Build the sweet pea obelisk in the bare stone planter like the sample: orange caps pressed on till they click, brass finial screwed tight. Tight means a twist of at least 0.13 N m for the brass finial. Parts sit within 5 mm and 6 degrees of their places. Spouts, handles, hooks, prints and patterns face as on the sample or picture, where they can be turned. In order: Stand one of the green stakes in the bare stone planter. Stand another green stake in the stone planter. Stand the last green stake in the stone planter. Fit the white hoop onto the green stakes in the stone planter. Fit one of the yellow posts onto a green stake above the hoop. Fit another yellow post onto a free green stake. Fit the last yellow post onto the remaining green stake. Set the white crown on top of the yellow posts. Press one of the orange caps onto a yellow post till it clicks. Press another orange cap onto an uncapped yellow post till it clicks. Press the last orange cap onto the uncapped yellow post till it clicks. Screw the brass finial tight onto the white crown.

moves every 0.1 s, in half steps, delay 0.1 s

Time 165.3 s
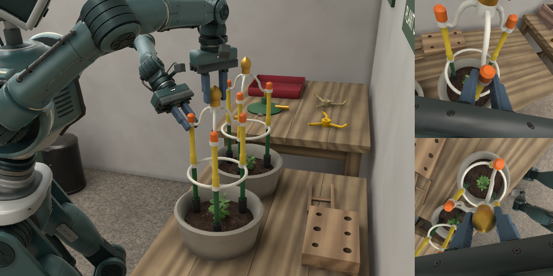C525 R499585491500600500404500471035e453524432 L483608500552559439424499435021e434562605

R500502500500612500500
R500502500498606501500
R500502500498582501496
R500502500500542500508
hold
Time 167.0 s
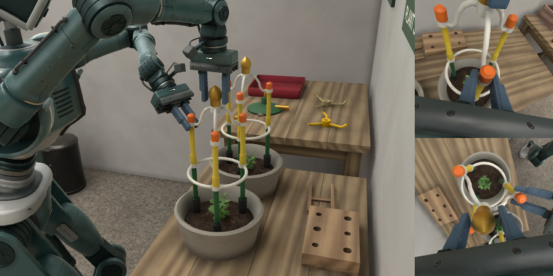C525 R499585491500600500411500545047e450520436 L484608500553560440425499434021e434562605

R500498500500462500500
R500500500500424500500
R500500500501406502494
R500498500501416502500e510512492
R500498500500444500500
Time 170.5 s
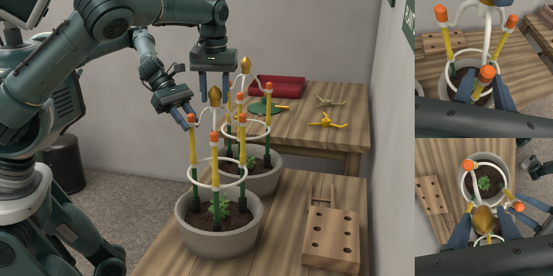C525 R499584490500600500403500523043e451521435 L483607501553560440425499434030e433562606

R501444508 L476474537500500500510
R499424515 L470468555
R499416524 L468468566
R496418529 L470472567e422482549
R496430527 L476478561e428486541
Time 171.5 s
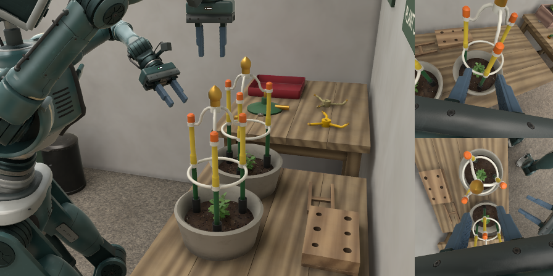C525 R498557498500600500403500523043e447517446 L474598522553560440425499434040e410557622

hold
hold
hold
hold
hold
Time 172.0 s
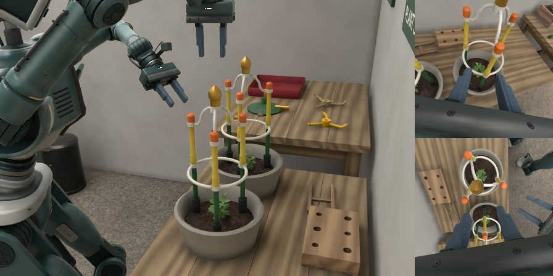C525 R498558498500600500403500523043e447517446 L474598522553560440425500434040e410557621

hold
hold
hold
hold
hold
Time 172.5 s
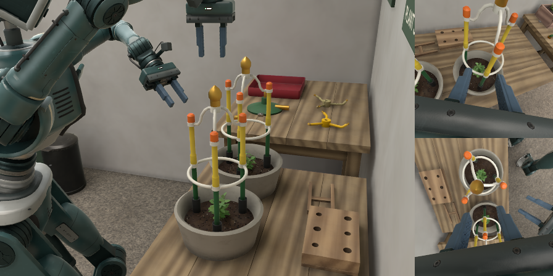C525 R498558498500600500403500523043e447517446 L474598522553560440425500434040e410557621

done
